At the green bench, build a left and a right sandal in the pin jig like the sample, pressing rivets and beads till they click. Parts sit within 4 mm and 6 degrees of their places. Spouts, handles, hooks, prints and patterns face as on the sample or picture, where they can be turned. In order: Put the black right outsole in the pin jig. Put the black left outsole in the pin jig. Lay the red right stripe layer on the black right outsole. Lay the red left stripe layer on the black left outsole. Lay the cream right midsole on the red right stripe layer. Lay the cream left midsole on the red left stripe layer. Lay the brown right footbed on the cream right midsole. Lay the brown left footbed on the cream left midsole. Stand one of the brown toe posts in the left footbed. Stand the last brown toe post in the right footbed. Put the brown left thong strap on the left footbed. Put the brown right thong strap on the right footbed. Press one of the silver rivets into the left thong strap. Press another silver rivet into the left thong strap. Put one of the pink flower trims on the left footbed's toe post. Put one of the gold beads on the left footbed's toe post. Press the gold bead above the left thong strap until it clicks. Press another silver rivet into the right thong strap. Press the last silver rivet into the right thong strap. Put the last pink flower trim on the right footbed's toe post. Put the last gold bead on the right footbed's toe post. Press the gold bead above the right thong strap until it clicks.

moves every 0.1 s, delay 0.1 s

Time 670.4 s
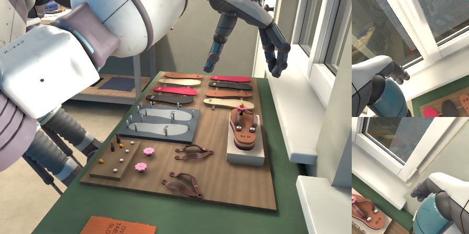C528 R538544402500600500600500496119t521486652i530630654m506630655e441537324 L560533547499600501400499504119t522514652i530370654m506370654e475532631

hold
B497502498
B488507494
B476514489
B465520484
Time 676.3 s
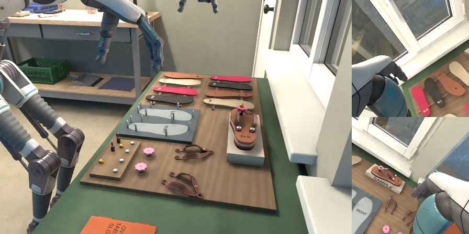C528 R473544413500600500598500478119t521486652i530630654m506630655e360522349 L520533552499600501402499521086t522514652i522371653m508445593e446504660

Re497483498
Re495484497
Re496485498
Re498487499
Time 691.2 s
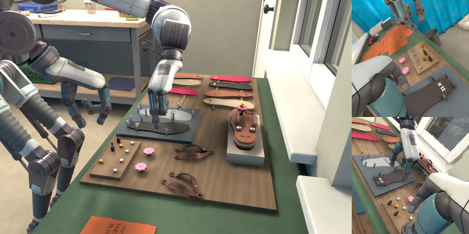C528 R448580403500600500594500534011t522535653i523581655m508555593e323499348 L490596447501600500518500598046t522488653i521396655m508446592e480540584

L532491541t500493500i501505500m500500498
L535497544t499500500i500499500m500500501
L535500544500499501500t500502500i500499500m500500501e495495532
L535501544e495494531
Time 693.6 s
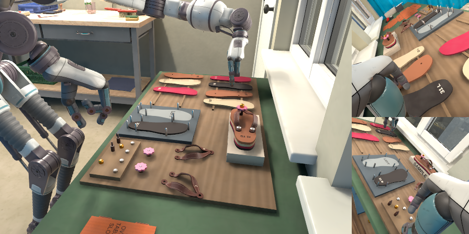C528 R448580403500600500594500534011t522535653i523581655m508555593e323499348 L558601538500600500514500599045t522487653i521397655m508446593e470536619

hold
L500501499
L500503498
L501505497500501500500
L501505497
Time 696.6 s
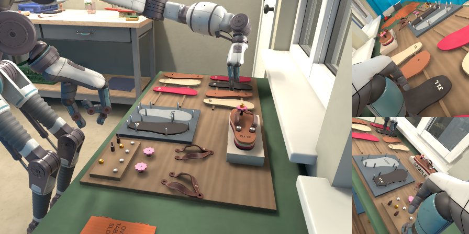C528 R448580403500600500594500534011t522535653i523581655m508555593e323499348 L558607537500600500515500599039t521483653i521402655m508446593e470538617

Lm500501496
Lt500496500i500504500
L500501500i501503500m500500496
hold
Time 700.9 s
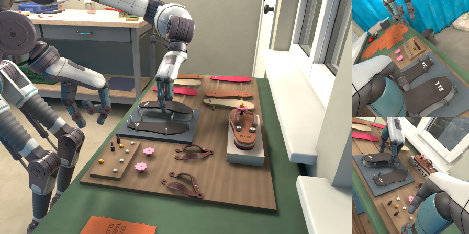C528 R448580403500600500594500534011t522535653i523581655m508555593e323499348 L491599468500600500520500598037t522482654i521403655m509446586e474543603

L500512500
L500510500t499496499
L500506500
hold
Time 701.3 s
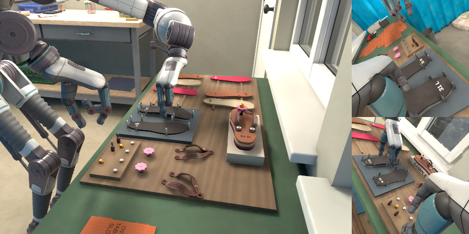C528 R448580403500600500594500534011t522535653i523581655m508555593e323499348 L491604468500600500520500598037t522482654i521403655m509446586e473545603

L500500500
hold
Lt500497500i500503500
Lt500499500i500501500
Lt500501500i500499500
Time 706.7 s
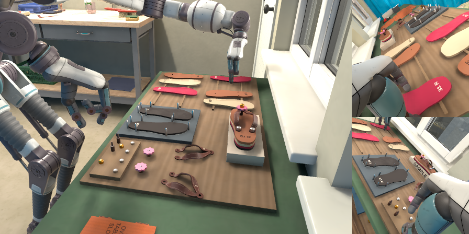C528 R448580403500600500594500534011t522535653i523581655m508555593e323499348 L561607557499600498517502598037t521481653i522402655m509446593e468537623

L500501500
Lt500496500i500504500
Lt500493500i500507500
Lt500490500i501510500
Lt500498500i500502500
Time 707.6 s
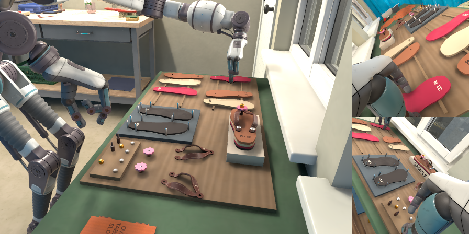C528 R448580403500600500594500534011t522535653i523581655m508555593e323499348 L561607557500600499518501598028t521476653i522409654m509446591e468537623

Lt500495500
Lt500496500m500500497
Lt500496500i500503500
Lt500496500i500503500
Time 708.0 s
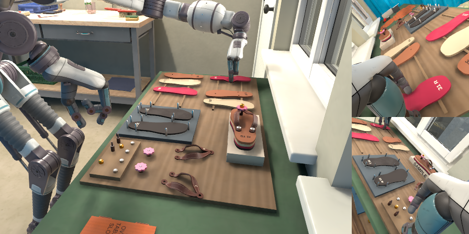C528 R448580403500600500594500534011t522535653i523581655m508555593e323499348 L561607557500600498518502598023t522472652i522412654m509446586e468537623

Lt500496500i500504500
Lt500496500
Lt500496500i501504500
Lt500495499i501505499
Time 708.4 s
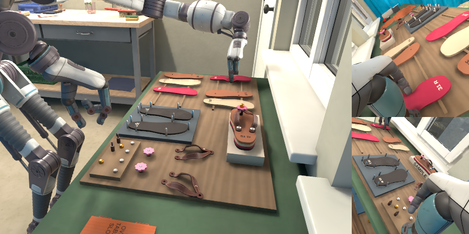C528 R448580403500600500594500534011t522535653i523581655m508555593e323499348 L561607557500600499518502598021t522471653i522414654m509446586e468537623

hold
Lt500495499
Li500503500
hold
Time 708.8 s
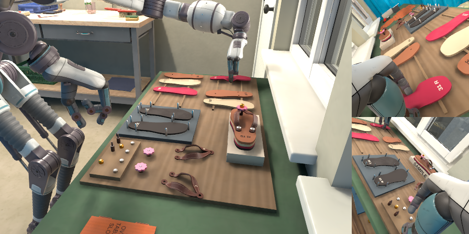C528 R448580403500600500594500534011t522535653i523581655m508555593e323499348 L561607557500600499518501598017t522469652i523416654m509446586e468537623

hold
Lt500497500i500504500
Lt500496500
hold
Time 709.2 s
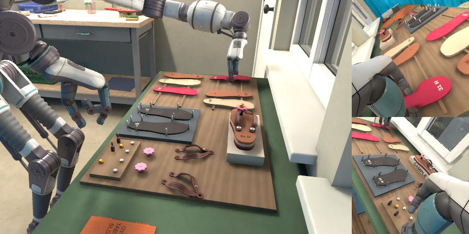C528 R448580403500600500594500534011t522535653i523581655m508555593e323499348 L561607557500600498518502598016t522468652i523417654m509446586e468537623

Lt500495499i500505499
Li501505499m500499499
Lt501495499m500499498
Lt500497500i500502500
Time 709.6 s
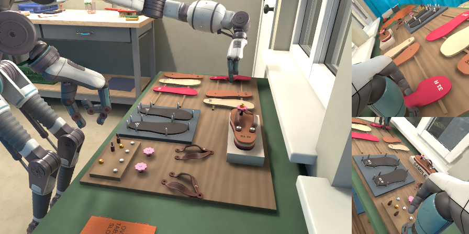C528 R448580403500600500594500534011t522535653i523581655m508555593e323499348 L561607557500600499518502598013t522466652i523419654m509446585e468537623

Lt501499500i500501500
Lt500499500i499500500m500500501
Lt501500500m500501502
L500498500i500499500m500501504
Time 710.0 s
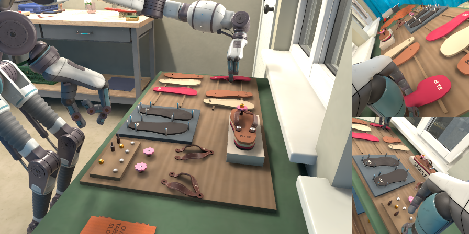C528 R448580403500600500594500534011t522535653i523581655m508555593e323499348 L561607557500600499518501598013t522466653i523419655m509445584e468537623

L500492500m500500504
L499483499
L498474497t499500500m500500503
L493469490e499487509
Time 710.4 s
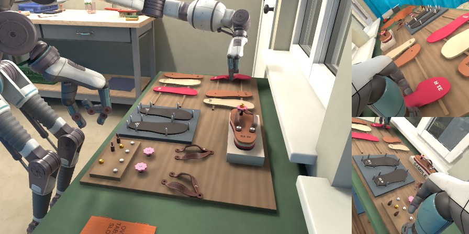C528 R448580403500600500594500534011t522535653i523581655m508555593e323499348 L561604557500600499518502598015t522467653i523417655m509446588e468536624

L486469479e497487511
L478477467m500500501e497492509
L472487459e497499506
L469495455e498503502
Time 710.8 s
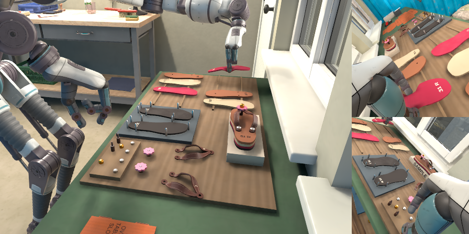C528 R448580403500600500594500534011t522535653i523581655m508555593e323499348 L555592549500600499517501598016t521468653i523416655m509446590e467531628

L469499454e499504499
L469500454m500500501e501504496
L469500453e502505493
L469500453e503504491
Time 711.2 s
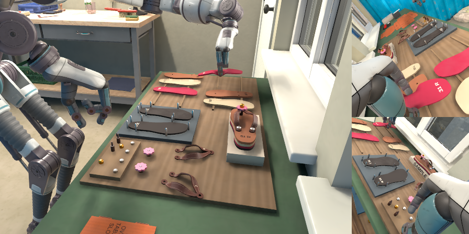C528 R448580403500600500594500534011t522535653i523581655m508555593e323499348 L543591530500600499517501598016t521468653i523416655m509446591e467532628

L469499454e505504489
L469500454e506504487
L469501454
L469500454500500500500
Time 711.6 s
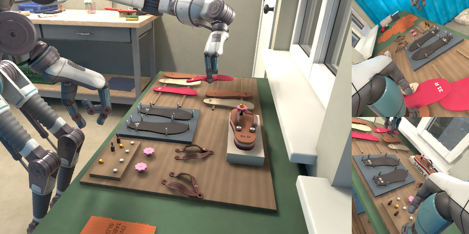C528 R448580403500600500594500534011t522535653i523581655m508555593e323499348 L529591508500600499517501598016t521468653i523416655m509446591e470534622

L468500454
L469500454e508502478
L469500454e509501476
L469500454e509502474
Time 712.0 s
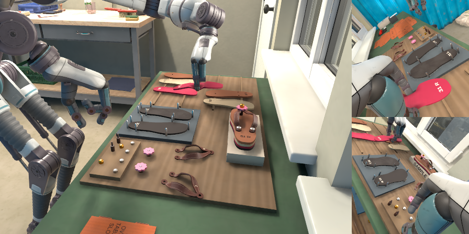C528 R448580403500600500594500534011t522535653i523581655m508555593e323499348 L518591491500600500517500598016t521468653i523416655m509446591e472536615

L468501454e508505472
L468499453e508504470
L469500454e508503468
L469500454e507503466
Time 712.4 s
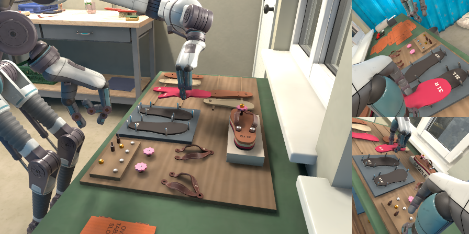C528 R448580403500600500594500534011t522535653i523581655m508555593e323499348 L503591469500600500517500598016t521468653i523416655m509446591e477537600

L469499454e507503464
L470500456e505504465
L473501461500500500500e504503467
L479499469
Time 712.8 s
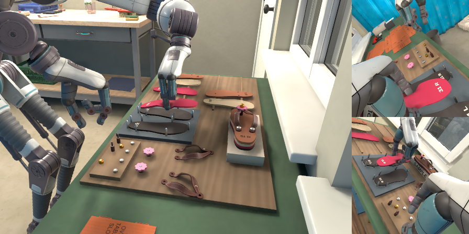C528 R448580403500600500594500534011t522535653i523581655m508555593e323499348 L493591452500600500517500598016t521468653i523416655m509446591e480538588

L485500478
L491500488
hold
hold
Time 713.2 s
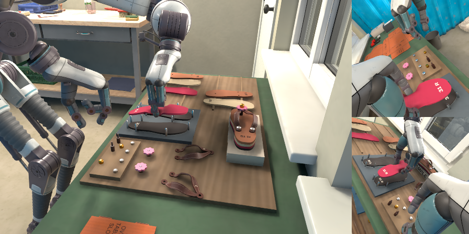C528 R448580403500600500594500534011t522535653i523581655m508555593e323499348 L486591442500600500517500598016t521468653i523416655m509446591e480539579

hold
L500505500
L499509499
L499512500
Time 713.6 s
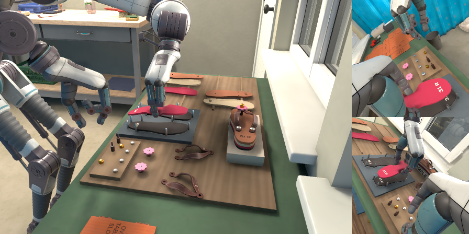C528 R448580403500600500594500534011t522535653i523581655m508555593e323499348 L486592442500600500517500598016t521468653i523416655m509446591e480540579

L500511500
L501512500
L500512500
L500512500
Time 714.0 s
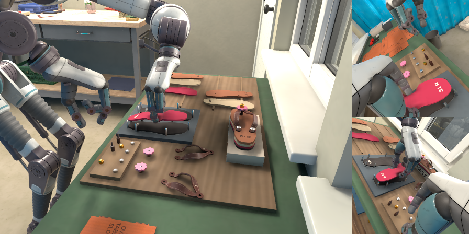C528 R448580403500600500594500534011t522535653i523581655m508555593e323499348 L486597442500600500517500598016t521468653i523416655m509446591e479542579

L500511500
L500511500e499502500
L500510500
hold
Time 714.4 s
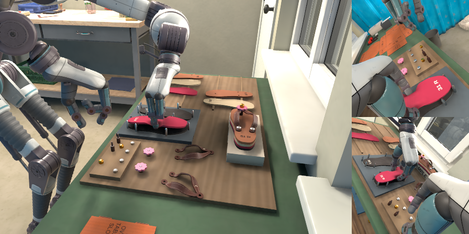C528 R448580403500600500594500534011t522535653i523581655m508555593e323499348 L486602442500600500517500598016t521468653i523416655m509446591e478544579

L500502500
hold
L500501500
hold
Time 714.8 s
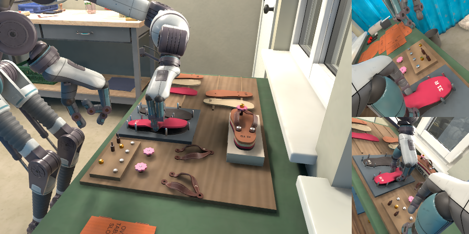C528 R448580403500600500594500534011t522535653i523581655m508555593e323499348 L486602442500600500517500598016t521468653i523417655m509446591e478544579

hold
Lt500499500i500501500
Lt500501500i500499500
hold
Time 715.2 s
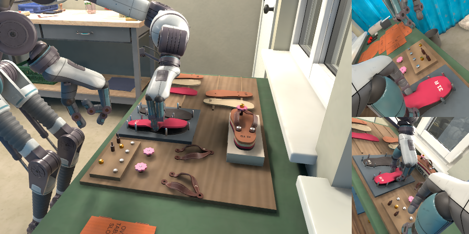C528 R448580403500600500594500534011t522535653i523581655m508555593e323499348 L486602442500600500517500598016t521468653i523417655m509446591e478544579

Lt500501500i500499500
Lt500501500i500499500
Lt500501500i499498500
Lt500505500i499494500
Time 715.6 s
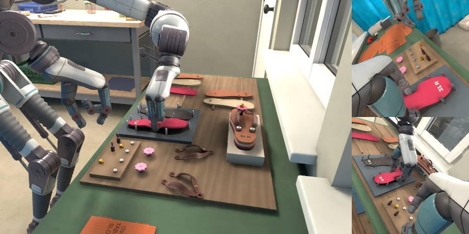C528 R448580403500600500594500534011t522535653i523581655m508555593e323499348 L486602442500600500517500598019t521470653i523415655m509446591e478544579

Lt500510500i498490500m500500501
Lt501514499i499486499
Lt501515500i499484499
Lt500511500i500489500
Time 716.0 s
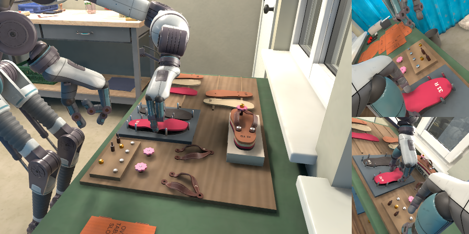C528 R448580403500600500594500534011t522535653i523581655m508555593e323499348 L486603442500600500517500598033t521479653i521405655m509446592e478544579

Lt500504500i500496500
Li501501500
Lt500499500i500502500
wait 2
L500493501
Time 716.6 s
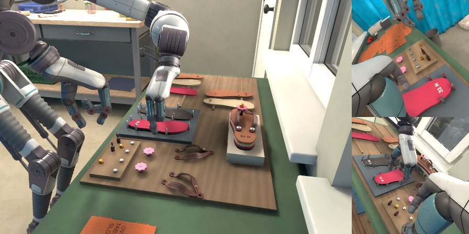C528 R448580403500600500594500534011t522535653i523581655m508555593e323499348 L486603442500600500517500598046t521488653i521396654m509446592e478544579

L501486505
L503480516500499500500
L505481529t500498500i500502500
L507486542t500495500i500506500e498490540
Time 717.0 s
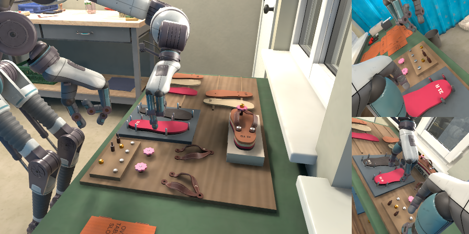C528 R448580403500600500594500534011t522535653i523581655m508555593e323499348 L486597446500600500517500599046t521488653i521396654m509446592e479541586

L509493550t500498500i500502500e495492546
L509498553t500493500i501507500m500500499e491495549
L509501553t500499500i500501500m500500501e489495548
L509501553t500497500i500503500
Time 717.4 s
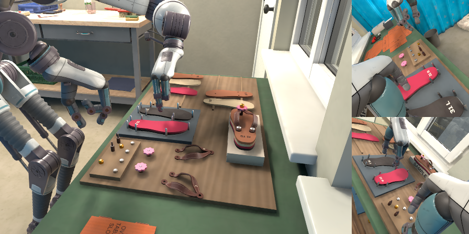C528 R448580403500600500594500534011t522535653i523581655m508555593e323499348 L489594464501600499516500599040t521484653i521401654m509446592e476539601

L509500553501499500500t500500501i500499500
L509500553t500500501
L510500552t500501500
L509501552t500500499e481491542
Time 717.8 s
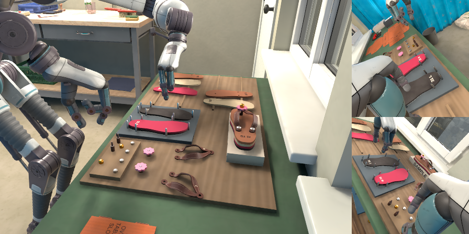C528 R448580403500600500594500534011t522535653i523581655m508555593e323499348 L493594489501600500516500599038t521482654i522402654m509446593e467537625

L509501552e480489541
L509502552500499500500e478490539
L509504549
L507509542
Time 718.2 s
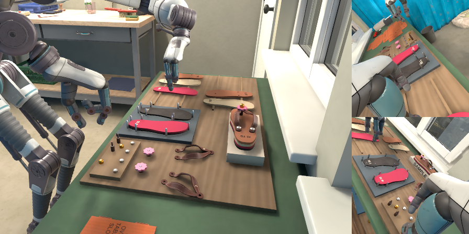C528 R448580403500600500594500534011t522535653i523581655m508555593e323499348 L495594508501600499515500599037t521482653i522402654m509446593e460534638

L505514532501500501500
L504516519
L502515508
L501510502
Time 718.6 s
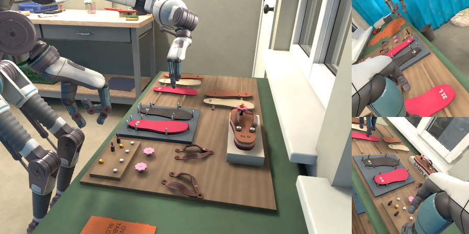C528 R448580403500600500594500534011t522535653i523581655m508555593e323499348 L497600522500600499515501599038t521482653i522402654m509446593e453534646

hold
hold
hold
L500504500
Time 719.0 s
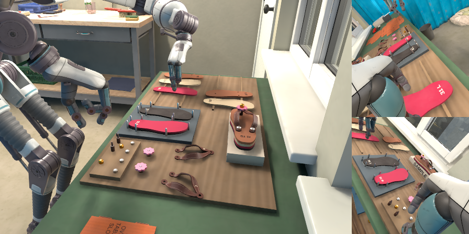C528 R448580403500600500594500534011t522535653i523581655m508555593e323499348 L498601522500600500515500599038t521482653i522402654m509446593e453534646

L501508499499500500500
L501510499
L500509500499500500500
L500508500e500500500
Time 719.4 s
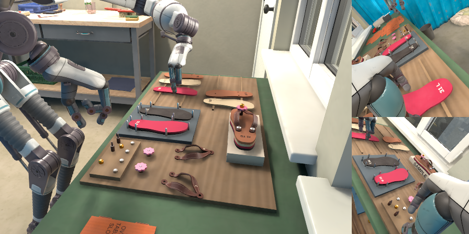C528 R448580403500600500594500534011t522535653i523581655m508555593e323499348 L498605522500600499515501599038t521482653i522402654m509446593e452536646

L500507500
L500504500
hold
L500501500
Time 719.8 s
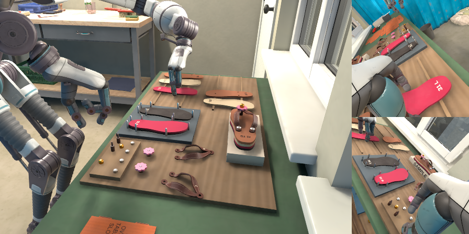C528 R448580403500600500594500534011t522535653i523581655m508555593e323499348 L498607522500600498515501599038t521482653i522402654m509446593e452536646

Lt500499500i500501500
Lt500495500i500505500
Lt500492500i500508500
Lt500488500i500499500
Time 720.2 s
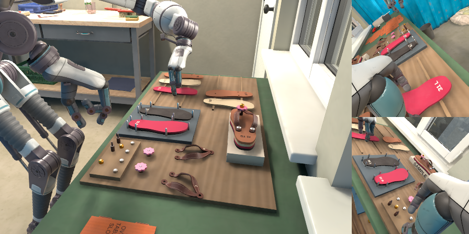C528 R448580403500600500594500534011t522535653i523581655m508555593e323499348 L498607522500600499515501599035t521481653i522405654m509446593e452536646

Lt500498500i500501500m500500499
Lt500498500i500504500m500500497
Lm500500496
Lt501496500i501506500m500500496
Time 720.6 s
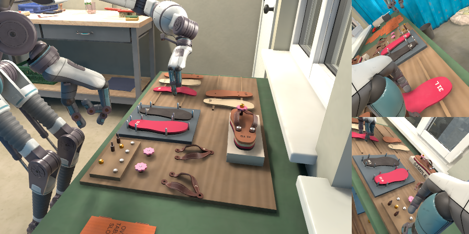C528 R448580403500600500594500534011t522535653i523581655m508555593e323499348 L498607522500600499515501599029t521477653i522409655m509446590e452536646

Lt501493499i501505499m500500496
Lt501492499
Li500503499m500500498
Li500502500
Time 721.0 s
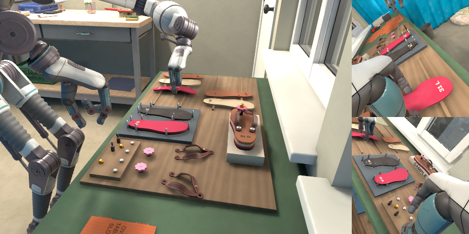C528 R448580403500600500594500534011t522535653i523581655m508555593e323499348 L498607522500600499515501599022t522472652i523413654m509446587e452536646

Lt500496500i500503500
hold
Lt500496500i500503500
Lt500495499i500503500m500499499
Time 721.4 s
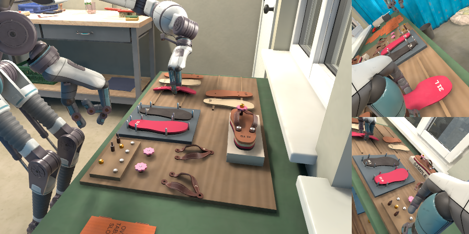C528 R448580403500600500594500534011t522535653i523581655m508555593e323499348 L498607522500600499515501599020t522471653i523415654m509446586e452536646

hold
Lt500495500i500503500
Lt500496500i500503500
Lt500494499i500504499m500500499
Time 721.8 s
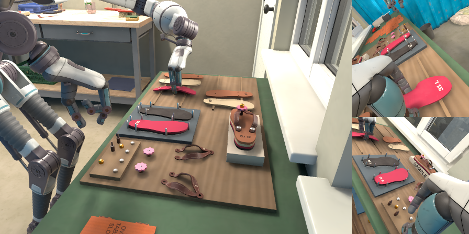C528 R448580403500600500594500534011t522535653i523581655m508555593e323499348 L498607522500600499515501599017t522468653i523417654m509445585e452536646

Lt500492499i501506499m500500498
Lt501492499i501506499m500500497
Lm500500497
Lt500498500m500499497
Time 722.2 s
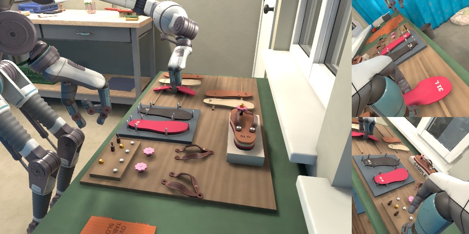C528 R448580403500600500594500534011t522535653i523581655m508555593e323499348 L498607522500600499515501599008t522462652i524422654m509445583e452536646

Lt499500500i500500501
Lt500501501m500500501
Li499499500m500501503
Lt500503501i500499500m500501505
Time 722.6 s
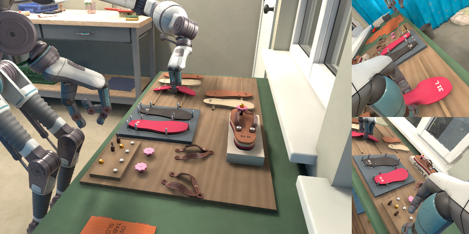C528 R448580403500600500594500534011t522535653i523581655m508555593e323499348 L498607522500600499515501599009t522462653i524421655m509445581e452536646

Lm500501506
Lm500500506
Lm500500505
L500500501
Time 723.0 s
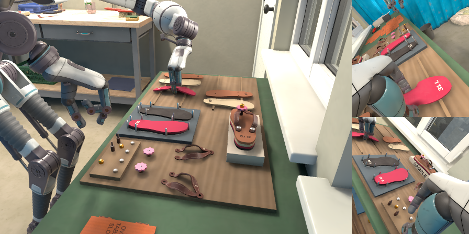C528 R448580403500600500594500534011t522535653i523581655m508555593e323499348 L498607522500600499515501599010t522463653i524420655m509446588e452536646

L500495501
L500488500m499500501
L500479498
L499473494m500500501
